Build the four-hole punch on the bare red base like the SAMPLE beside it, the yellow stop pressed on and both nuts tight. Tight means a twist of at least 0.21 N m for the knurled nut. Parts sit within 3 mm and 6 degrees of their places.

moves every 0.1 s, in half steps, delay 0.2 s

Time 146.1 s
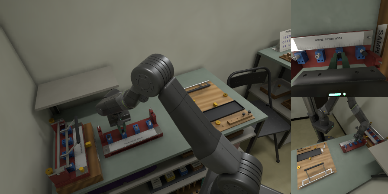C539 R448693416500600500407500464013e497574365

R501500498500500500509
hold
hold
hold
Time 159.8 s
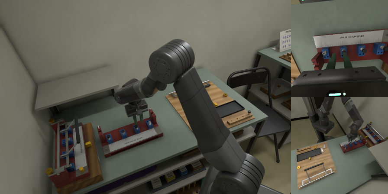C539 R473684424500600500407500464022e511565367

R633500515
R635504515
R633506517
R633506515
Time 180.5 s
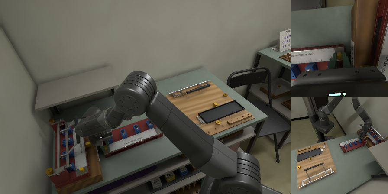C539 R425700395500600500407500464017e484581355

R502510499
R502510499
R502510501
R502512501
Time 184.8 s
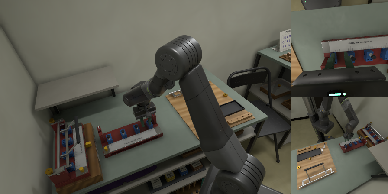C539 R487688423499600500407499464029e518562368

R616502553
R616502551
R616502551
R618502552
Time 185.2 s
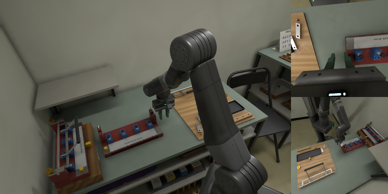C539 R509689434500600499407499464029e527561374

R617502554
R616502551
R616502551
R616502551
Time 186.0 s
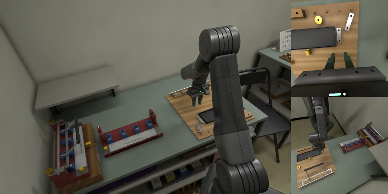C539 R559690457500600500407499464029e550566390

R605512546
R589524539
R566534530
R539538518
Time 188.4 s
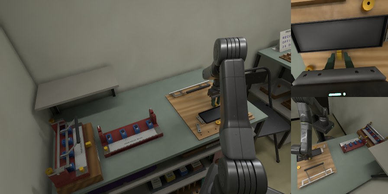C539 R590708471500600500407500464029e568583409

hold
R499498498500502500471
hold
hold
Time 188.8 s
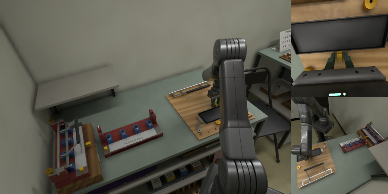C539 R590709471500600500407500464029e568584410

hold
hold
hold
hold
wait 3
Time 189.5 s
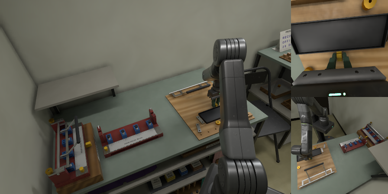C539 R590709471500600500406500465015e568584410

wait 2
R497474495
R490448491500498500500
R472430475500490500500
R452428458500478500500
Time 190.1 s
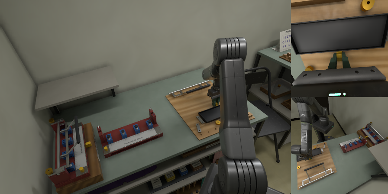C539 R589706471500600500407500464015e568583409

R430436441500458500500
R415450429500442500500
R412466426500434500500
R415478429498432499500
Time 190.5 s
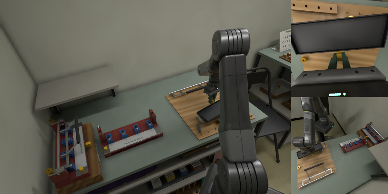C539 R578692461500600500417500444015e562571398

R420484432498432499500
R421486435500432500500
R425486436500432500500
R428486439498432499500
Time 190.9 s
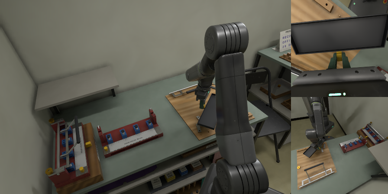C539 R560688446501600500455501411015e553562385

R432486440498432501500
R432486442499432502500
R432486442500432500500
R432486442500432500500
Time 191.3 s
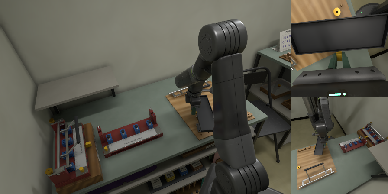C539 R544685434500600500504500400015e546556375

R434488443500432500500
R434488443500432500500
R432488442500432500500
R430486441500432500500
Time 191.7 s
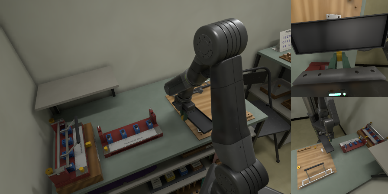C539 R530683422501600501553500415015e541553365

R430488440498432499500
R428490439498432501500
R427492438499432502500
R423496435500432500500
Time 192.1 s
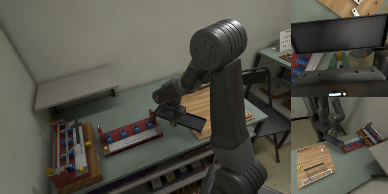C539 R515680409501600500588499452015e537550356

R418502432500432500500
R413510428499432502500
R410526425499434502500
R408542424500440500500
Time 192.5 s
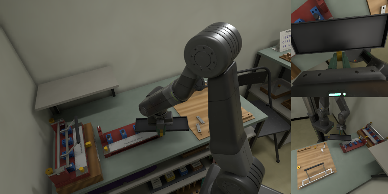C539 R498680395501600501600499501015e532550349

R418566432500460500500
R431584444499482502500
R455588463
R475582480499500502500
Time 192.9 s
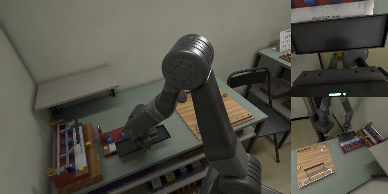C539 R480692380501600501593499538015e518554345

R490566491
R497548497
R501524498
hold
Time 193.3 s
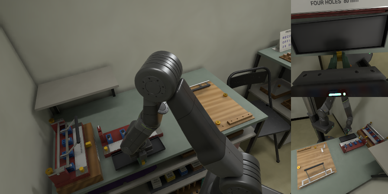C539 R474708376500600500592500539015e501564348

hold
hold
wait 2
R504498501
hold
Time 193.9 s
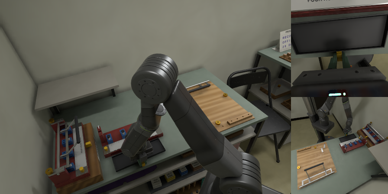C539 R474710376500600500592500538015e499566349

R504498501
hold
hold
hold
hold
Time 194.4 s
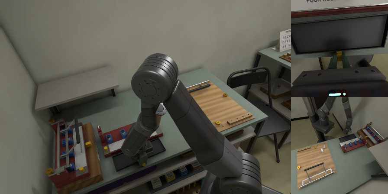C539 R474710376500600500592500538015e499566349

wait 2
R499498502
R498498506
R498498508
R498498508
R497498510
R497498510
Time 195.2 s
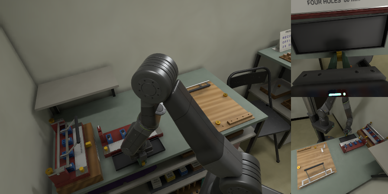C539 R474710377500600500592500538015e499566349

R497498510
R497498510
R500498508
hold
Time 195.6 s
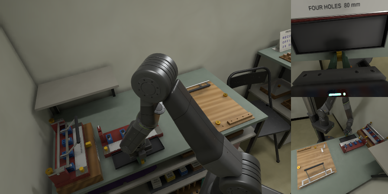C539 R473710379500600500592500538015e499567351

hold
hold
R498498508
R493498517500502500500
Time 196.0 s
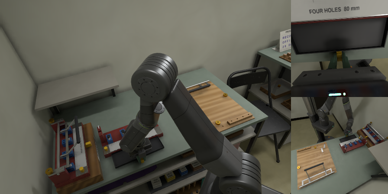C539 R473710380500600500592500538015e499567351

R489498524
R488498528500502500500
R488498534502502501500
R487498538502502501500
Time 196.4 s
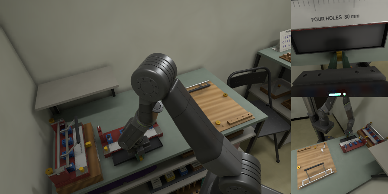C539 R471709384500600500593500538015e498568353

R485498537
R487498536
R488498532
R489498528
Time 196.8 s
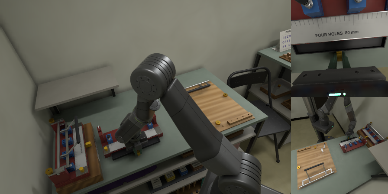C539 R467709392500600501593500536015e497570357

R494498521
R495498517
R497498511
R498498508
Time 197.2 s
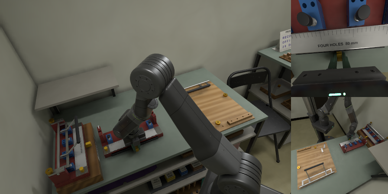C539 R465709398500600501593500536015e497572361

R499498504
hold
hold
hold
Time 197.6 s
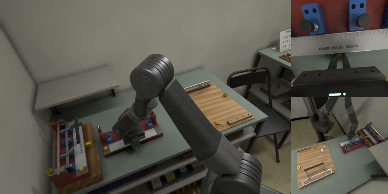C539 R464709399500600501593500537015e497572362

R502500499500500500510
R502500499500500500509
hold
hold
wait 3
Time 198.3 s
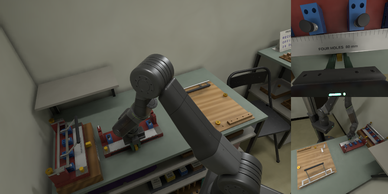C539 R465710399500600501593500537024e497572362

hold
R502474501
R505446504
R516424515
R528414531500502500497
R547416554500510500500
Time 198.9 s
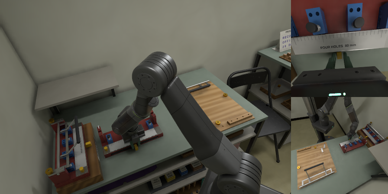C539 R465704400500600501593500537024e500569360

R564426573500520500500
R578444588500530500500
R584462596500536500500
R585478599500540500500
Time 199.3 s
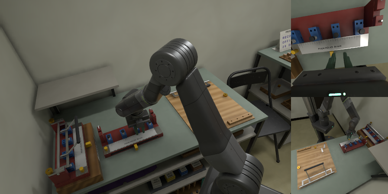C539 R474687411500600501596500529021e513561361

R587488599501544498500
R587496599501546498500
R587498599500548500500
R587500599500550500500
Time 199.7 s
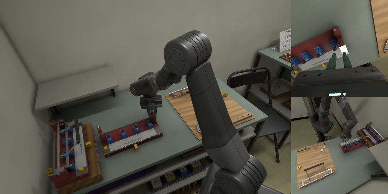C539 R492682432500600500600500501021e523561370

R587498599502550499500
R586500597502550499500
R586498597501550498500
R587498599500550500500
